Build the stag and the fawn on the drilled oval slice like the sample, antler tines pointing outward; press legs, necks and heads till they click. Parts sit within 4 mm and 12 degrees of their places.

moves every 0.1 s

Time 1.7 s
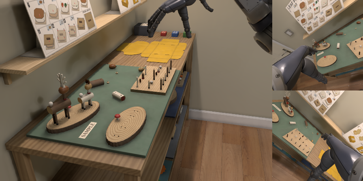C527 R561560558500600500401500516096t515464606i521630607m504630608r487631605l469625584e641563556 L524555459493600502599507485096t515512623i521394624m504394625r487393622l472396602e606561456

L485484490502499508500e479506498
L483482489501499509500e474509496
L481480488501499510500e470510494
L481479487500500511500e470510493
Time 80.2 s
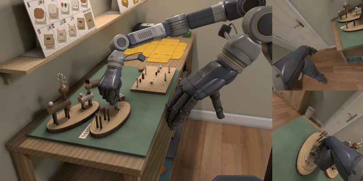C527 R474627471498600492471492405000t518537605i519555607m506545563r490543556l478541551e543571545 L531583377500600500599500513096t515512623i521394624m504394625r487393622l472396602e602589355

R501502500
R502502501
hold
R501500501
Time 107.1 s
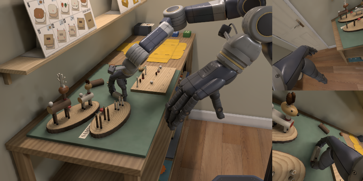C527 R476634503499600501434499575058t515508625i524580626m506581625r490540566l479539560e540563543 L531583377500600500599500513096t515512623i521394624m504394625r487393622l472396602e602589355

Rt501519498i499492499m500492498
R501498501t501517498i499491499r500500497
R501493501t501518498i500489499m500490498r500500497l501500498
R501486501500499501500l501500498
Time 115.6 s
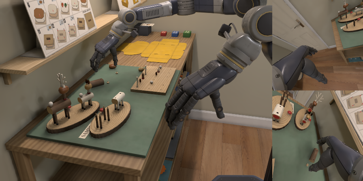C527 R460611530489599513418499443088t515495624i524599626m506598625r490540566l479539560e556554573 L531582377500600500599500513096t515512623i521394624m504394625r487393622l472396602e602589355

R471524512501503502500e483516477
R471525509
R476523507501501500500
R486519504
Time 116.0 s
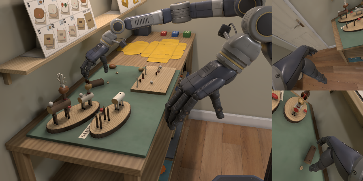C527 R448622535489598515416499445088t515495624i524599626m506598625r490540566l479539560e549561561 L531583377500600500599500513096t515512623i521394624m504394625r487393622l472396602e602589355

R495513502
R499505501
hold
hold
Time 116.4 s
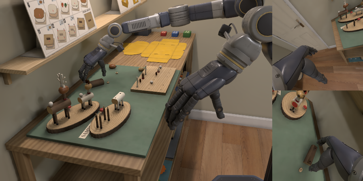C527 R446625535489598516416499445088t515495624i524599626m506598625r490540566l479539560e547563558 L531583377500600500599500513096t515512623i521394624m504394625r487393622l472396602e602589355

hold
hold
hold
R501499499
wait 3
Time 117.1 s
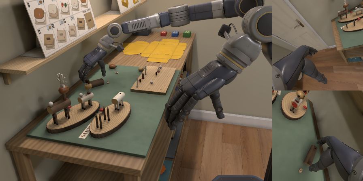C527 R446625535489598516416499445088t515495624i524599626m506598625r490540566l479539560e547563558 L531583377500600500599500513096t515512623i521394624m504394625r487393622l472396602e602589355

R502505501
R502512501
R502514501
R501512500
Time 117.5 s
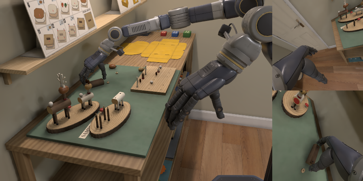C527 R446630535489598515416499445088t515495624i524599626m506598625r490540566l479539560e547565557 L531583377500600500599500513096t515512623i521394624m504394625r487393622l472396602e602589355

R501509500500501501500
R502506500
R502503501500500500500
hold
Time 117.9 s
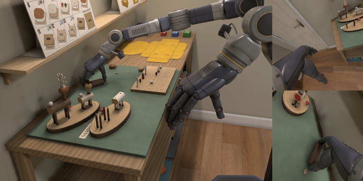C527 R446633535489598516416499446088t515495624i524599626m506598625r490540566l479539560e547567556 L531583377500600500599500513096t515512623i521394624m504394625r487393622l472396602e602589355

hold
Rt500504500i499497500m500496500
Rt500505500i499496500m500495500
Rt500505500i500496500m500495500
Rt500505500i500497500m500495500
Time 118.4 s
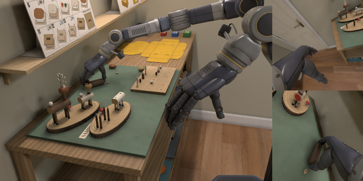C527 R446633535489598516416499446079t515500624i524594626m506594625r490540566l479539560e547567556 L531583377500600500599500513096t515512623i521394624m504394625r487393622l472396602e602589355

Rt500505500i500497500m500495500
Rt500499500i500497500m500500499
Rt500502500i500501500m500499500
Rt500509501i500499500m500497500r500500499l500500499
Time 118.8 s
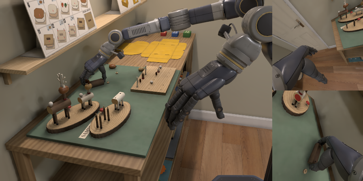C527 R446633535489598516416499446078t515500624i524593626m506593625r490540566l479539560e547567556 L531583377500600500599500513096t515512623i521394624m504394625r487393622l472396602e602589355

Rt500517500i500496500m500493500r500500497l501500497
Rt500519500i499492500m500490499
R502498500i499491501r500500497
R502493500t500518500i499490501m500488500r500500497l501500497
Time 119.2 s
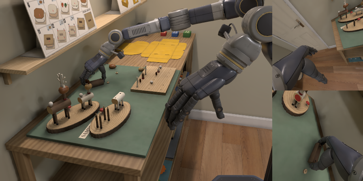C527 R446633535489598515416499446075t515503624i523593625m506593625r490540563l479539557e547567556 L531583377500600500599500513096t515512623i521394624m504394625r487393622l472396602e602589355

R502488499500502500500
R504488498500506500500r500500497e501489507
R507489496500511500500m500489499r500500497l500500498e502485510
R510492494500515500500e501485509
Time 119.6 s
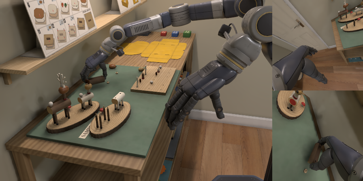C527 R448628534491598517410499457075t515502625i523592626m506592626r490540559l479539554e548562560 L531583377500600500599500513096t515512623i521394624m504394625r487393622l472396602e602589355

R511495492500517500500e500486505
R511498492499517500500m500490499r500501498l500501498e499487502
R511498493499517500500e497488499
R511499493500518500500e496489496
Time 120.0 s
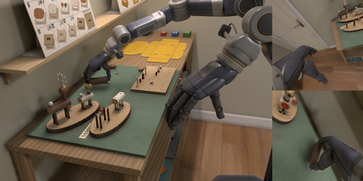C527 R452627531495598519402499481075t515502625i523592626m506592625r491541557l479540552e548556562 L531583377500600500599500513096t515512623i521394624m504394625r487393622l472396602e602589355

R510499492500518500500r499501499l500501499e494492492
R509499493500518500500e495495491
R509499494500518500500e493496489
R510500493500518500500r500502499l500501500
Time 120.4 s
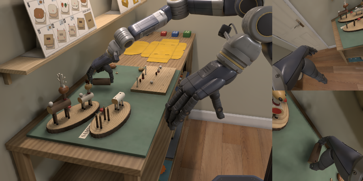C527 R456627528500598520400499505075t515502625i523592626m506592625r490541557l478541551e546553559 L531583377500600500599500513096t515512623i521394624m504394625r487393622l472396602e602589355

R510499494500518500500
R510498494500517500500
R510499494500517500500
R510499493500518500500
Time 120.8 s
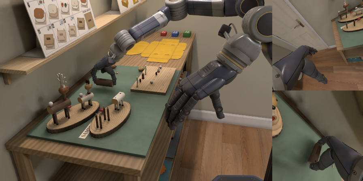C527 R460627525505598519406498535075t515502625i523592626m506592625r490543556l478542551e543553554 L531583377500600500599500513096t515512623i521394624m504394625r487393622l472396602e602589355

R510499494500518500500e493500483
R510500494500517500500e493499482
R511500494500517500500
R512502493500517499500
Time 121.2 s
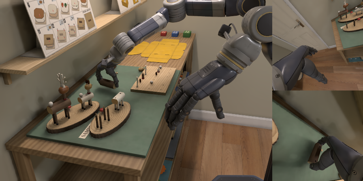C527 R465627521510598517419498559075t515502625i523592626m506592625r490543556l478542551e540553547 L531583377500600500599500513096t515512623i521394624m504394625r487393622l472396602e602589356

R511504493500516499500
R508506495500513500500
R506507497500510500500
R504509499500506500500
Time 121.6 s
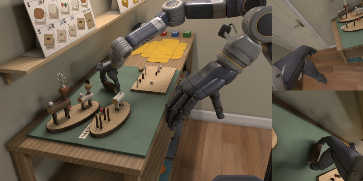C527 R468630519513598514431499573075t515502625i523592626m506592625r490543556l478542551e538556541 L531583377500600500599500513096t515512623i521394624m504394625r487393622l472396602e602589356

R502509500
R501505501
hold
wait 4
R501500502
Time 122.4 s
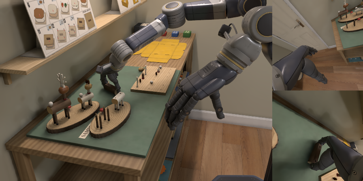C527 R468632519513598514432499573075t515502625i523592626m506592625r490543556l478542551e538558539 L531583377500600500599500513096t515512623i521394624m504394625r487393622l472396602e602589356

hold
hold
hold
Rt500510500i500496500m500495499
Rt500501500i500499500m500499500
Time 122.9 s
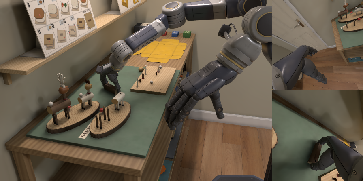C527 R468633519513598514432499573076t515502624i523593626m506592625r490543556l478542551e538558540 L531583377500600500599500513096t515512623i521394624m504394625r487393622l472396602e602589356

Rt500498500i500502500m500501500
Rt500497500i500503500m500503500
Rt500497500i500504500m500504500
Rt500493500i500506500m500507500r500499502l500499501
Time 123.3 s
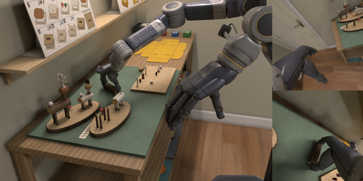C527 R468633519513598514432499573083t515498624i524596626m506596625r490543556l478542551e538558540 L531583377500600500599500513096t515512623i521394624m504394625r487393622l472396602e602589356

Rr500497503l500499503
Rr500498506l500499503
Rr500499504l501498506
Rl500500503
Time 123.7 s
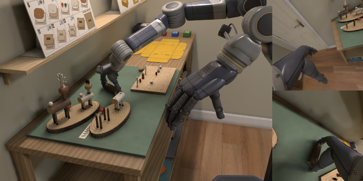C527 R468633519513598514432499573093t515492624i524600626m506601625r490540561l478539556e538558540 L531583377500600500599500513096t515512623i521394624m504394625r487393622l472396602e602589356

Rr500500502l500500503
Rr500500502l500500502
R501497500r500500502
R501493500r500500502
R501489501r500500502l501500501
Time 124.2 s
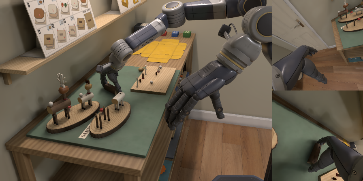C527 R468631519513598514432499573093t515492624i524600626m506601625r490540564l478539558e538557540 L531583377500600500599500513096t515512623i521394624m504394625r487393622l472396602e602589356

R501485501r500500502e499490502
R501484501
R502487501
R501491501
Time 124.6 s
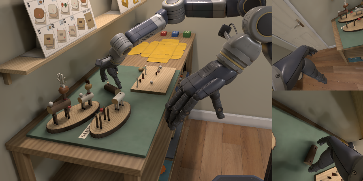C527 R468625519513598514432498573093t515492624i524600626m506601625r490540566l479540559e538554541 L531583377500600500599500513096t515512623i521394624m504394625r487393622l472396602e602589355

hold
hold
hold
R501493500t500509500i500492500m500492500
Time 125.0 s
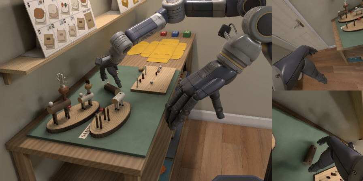C527 R468624519513598514432499573093t515493624i524600626m506601625r490540566l479540559e538553541 L531583377500600500599500513096t515512623i521394624m504394625r487393622l472396602e602589355

R501488500500499500500t500512500i500488500m500488500
R502489501499495501500t500511500m500488500
R502494501499490501500t500510500i500490500m500488500
R501497501499486501500t500512500i500489500m500488500
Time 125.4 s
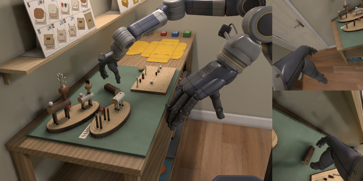C527 R468621519511598515424498565063t515507625i523586626m506585625r490540566l479540559e539551545 L531583377500600500599500513096t515512623i521394624m504394625r487393622l472396602e602589355

R501498501498483502500t500502500i500500499m500499500e506494519
R502498501498482502500t500507500i500498500m500498500r500500499l500500499
R502498501498483501500t500503500i500496500m500497500r500500501l500499500
R501499501498483501500t500503500i500495500
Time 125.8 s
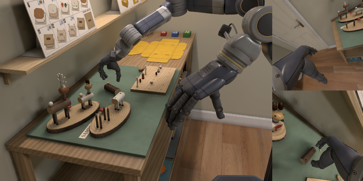C527 R468620519505599514410498543051t515514625i523580626m506580625r490540566l479539559e543549554 L531583377500600500599500513096t515512623i521394624m504394625r487393622l472396602e602589356

R500500501497483501500t500499500i500499500m500499500r500500501l500500501
R501501501497483501500t500507499i500498500m500497499r500500499l500500499
R502501501498483501500t500502500m500499500r500500499l501500500e509499516
R501500501498482501500t500505500i500496500m500496500
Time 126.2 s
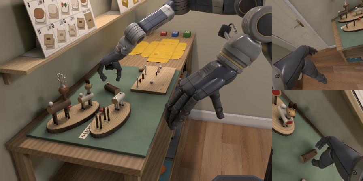C527 R468621519500599512402498521045t515518624i523578626m506577625r490540566l479539559e547549562 L531583377500600500599500513096t515512623i521394624m504394625r487393622l472396602e602589355

R501500501497482500500t500498500i500499500m500501500l500500501
R501501501497483500500m500501500
R502502501497483500500i500501500e507501510
R502501501498483500500
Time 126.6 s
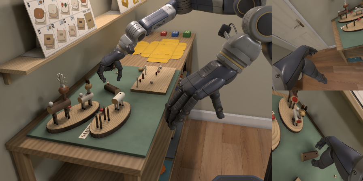C527 R468621519498600508400498494047t515516624i523577626m506578625r490540566l479539560e552549568 L531583377500600500599500513096t515512623i521394624m504394625r487393622l472396602e602589355

R501500501498483500500
R501501501497483500500
R501501501497482500500
R501501501498482500500
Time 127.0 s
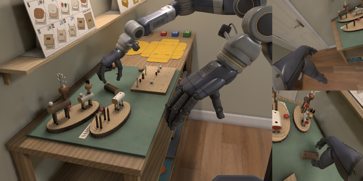C527 R468622519496600504405498468047t515516624i523578625m506578625r490540566l478539560e555552572 L531583377500600500599500513096t515512623i521394624m504394625r487393622l472396602e602589355

R501501501498483499500
R500501502498483499500e501513499
R501501501498482499500
R501501500498483500500
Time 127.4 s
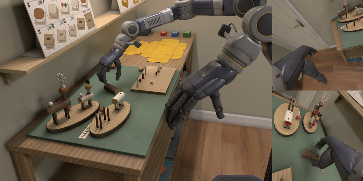C527 R468622519497600499419497441047t515516624i523578625m506578625r490540566l478539560e557558573 L531583377500600500599500513096t515512623i521394624m504394625r487393622l472396602e602589355

R501502500499486500500
R501506500499491500500
R501509500500495500500
R502506500
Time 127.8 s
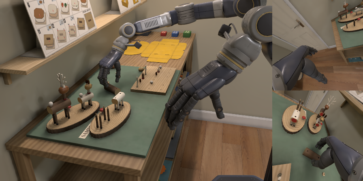C527 R468625519498600498427497432047t515516624i523578625m506578625r490540566l478539560e556563571 L531583377500600500599500513096t515512623i521394624m504394625r487393622l472396602e602589355

hold
R501499501500500500500
hold
R501500500
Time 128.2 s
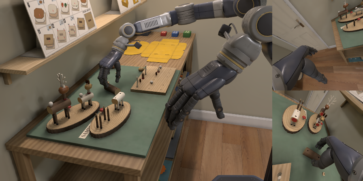C527 R468625519498600498427497432047t515516624i523578625m506578625r490540566l478539560e556564571 L531583377500600500599500513096t515512623i521394624m504394625r487393622l472396602e602589355

hold
hold
hold
R501505501
R500512501
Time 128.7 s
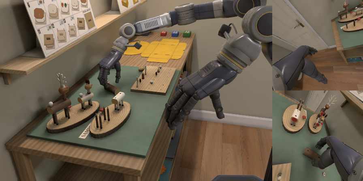C527 R468627519498600498427497432047t515516624i523578625m506578625r490540566l478539560e556564570 L531583377500600500599500513096t515512623i521394624m504394625r487393622l472396602e602589355

R501514501r500500501
R501512501e499504497
R501509500
R501506500
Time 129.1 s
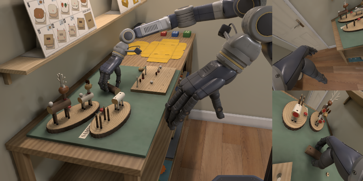C527 R467632519498600498427497432047t515516624i523578625m506578625r490540566l478539560e556567569 L531583377500600500599500513096t515512623i521394624m504394625r487393622l472396602e602589355

hold
hold
hold
Rt500505500i500495500m500495500
hold
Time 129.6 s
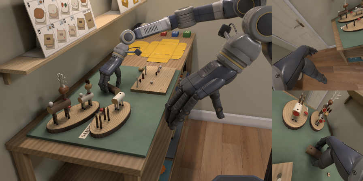C527 R467633519498600498427497432046t515516624i523577626m506577625r490540566l478539560e556567569 L531583377500600500599500513096t515512623i521394624m504394625r487393622l472396602e602589355

Rt500505500i500495500m500495500
Rt500504500i500495500m500495500
Rt500504500i500495500m500495500
Rt500504500i500495500m500495500
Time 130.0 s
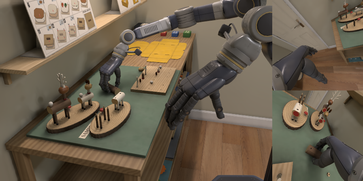C527 R467633519498600498427497432033t515522624i524570626m506570625r490540566l478539560e556567569 L531583377500600500599500513096t515512623i521394624m504394625r487393622l472396602e602589355

Rt500501500i500494500m500495500
Rt500503499i500498499m500499499r500500499
Rt501510498i500496499m500497499r500500498l501500498
Rt501518496i499494498m500495498r500500497l501500497
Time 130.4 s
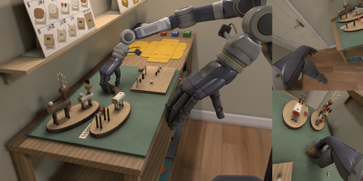C527 R467633519498600498427497432030t515523624i524568625m506568625r490540565l479539559e556567569 L531583377500600500599500513096t515512623i521394624m504394625r487393622l472396602e602589355

R501496500t501518496i499492498m500493498r500500497
R501490500t501517496i499491498m499491497r500500497l501500497
R501480500500501500500i499490498r500500497
R501469499t502517496r500500497l501500498
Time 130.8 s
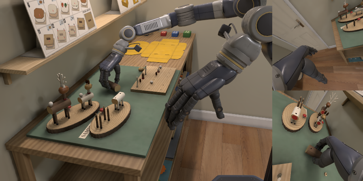C527 R467627519498600498426497433029t515524624i524568626m506568625r490540561l479539555e556565570 L531583377500600500599500513096t515512623i521394624m504394625r487393622l472396602e602589355

R501462497500504500500m500492497r500500497l500500498e498476506
R501460493500509500500e497470505
R501462490500511500500r500501497l500500498e496470502
R501467487500512500500e497472500
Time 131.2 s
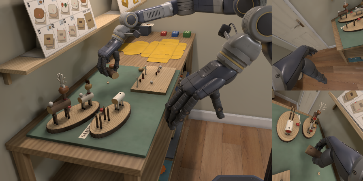C527 R467612516498600498419497441029t515524624i524567626m506568625r491540559l479539554e556553572 L531583377500600500599500513096t515512623i521394624m504394625r487393622l472396602e602589355

R501473484500512500500e493473495
R501477480500512500500r499501499l500501499
R501482476500512500500
R501488473499512500500
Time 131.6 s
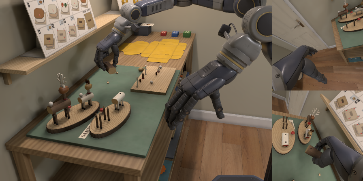C527 R467601506497600499409497459029t515524624i524567626m506568625r490541557l479540552e552542569 L531583377500600500599500513096t515512623i521394624m504394625r487393622l472396602e602589355

R501494469499513500500r500501499l500501499
R501498464500516500500e482484470
R500499461500518500500e481484464
R500499459500518500500e481489459
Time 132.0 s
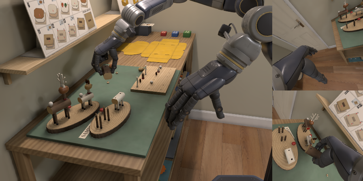C527 R466601490497600499402497482029t515524624i524567626m506568625r490542556l478541551e545535557 L531583377500600500599500513096t515512623i521394624m504394625r487393622l472396602e602589355

R501499459500518500500
R501499459500518500500
R501499459500518500500
R501500458500518500500e490503445
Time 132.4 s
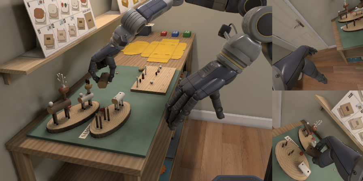C527 R466601471498600500400498509029t515524624i524567626m506568625r490542556l478541551e538534537 L531583377500600500599500513096t515512623i521394624m504394625r487393622l472396602e602589355

R501500458500518501500e494504442
R501501459500516501500e498509442
R501505463500514500500e503513446
R501510470500512500500e506516451
